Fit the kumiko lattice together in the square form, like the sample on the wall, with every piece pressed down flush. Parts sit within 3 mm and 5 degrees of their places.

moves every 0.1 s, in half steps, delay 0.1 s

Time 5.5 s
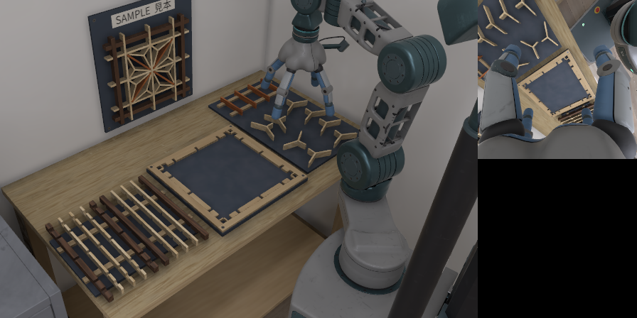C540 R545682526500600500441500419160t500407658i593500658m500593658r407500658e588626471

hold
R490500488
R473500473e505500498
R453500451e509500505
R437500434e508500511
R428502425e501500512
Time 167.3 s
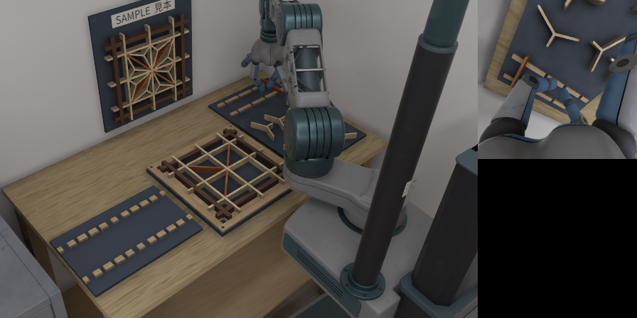C540 R533723607500600501418500443008t500486657i629500633m500514658r379500640e543640538

R533518589504480501500
R520530558504486501500
R508538526502492502500
R501526506
R500510500502500500500
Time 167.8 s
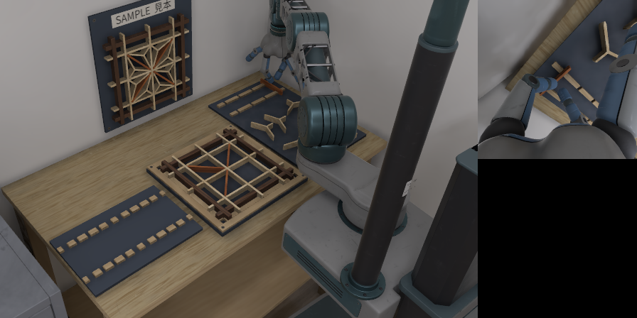C540 R540729626499600501427500432008t500486657i629500633m500514658r379500640e551653554

hold
hold
hold
hold
R500504498e497506493
R503510496502500502500
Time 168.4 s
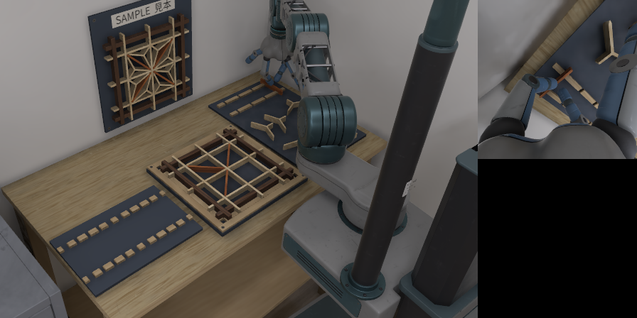C540 R540730626499600502427500432008t500486657i629500633m500514658r379500640e551653554

R503510496
R505510497
R502510498
R500512500
R500512500
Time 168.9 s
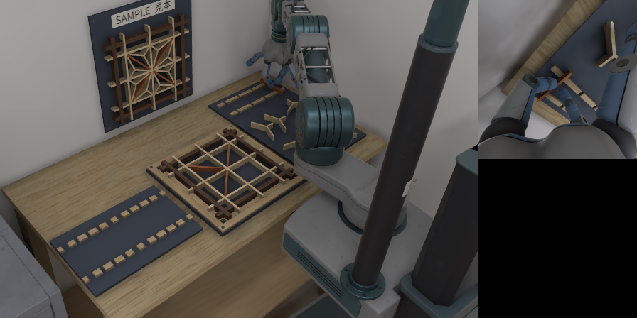C540 R541733625498600503427500432008t500486657i629500633m500514658r379500640e551654553

R500512500
R500510500
R500508500
hold
R500502500
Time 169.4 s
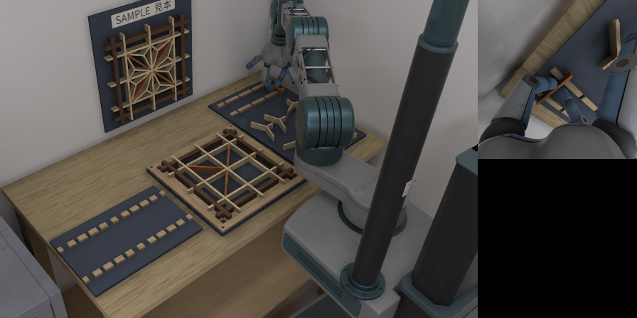C540 R541736625498600502427500432008t500486657i629500633m500514658r379500640e551655554

hold
R500500500
hold
Rt500504501m500494499
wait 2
Rt500503499m500495498
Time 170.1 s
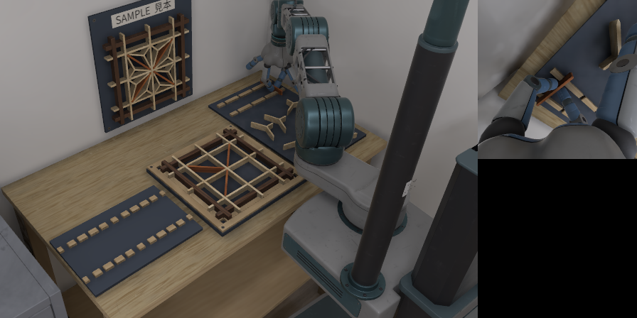C540 R541736625498600503427500432003t500489658i629500633m500511657r379500640e551655554

Rt500504498m500493497
Rt500505497m500491495
Rt500506496m500489494
Rt500507495m500488493
Rm500487492
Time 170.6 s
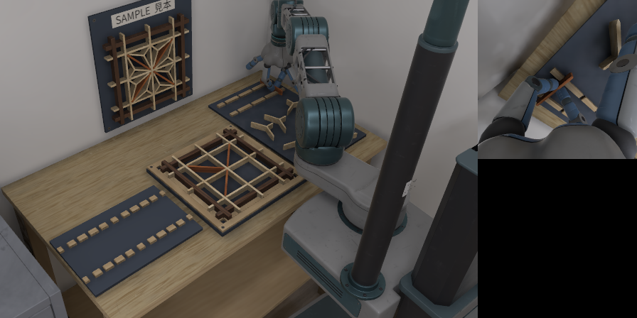C540 R541736625498600503427500432000t500490658i629500633m500509657r379500640e551655554

hold
hold
R500486500
R500468498
R500448490500496500500
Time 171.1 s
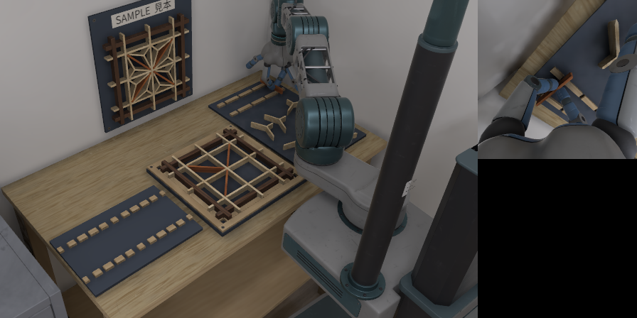C540 R541734625498600503427500432000t500489657i629500633m500508656r379500640e551654553

R498438475500490500500
R492448444500484500500
R485466412498480498500
R480484393498478498500e469444409
R481494391496478497500
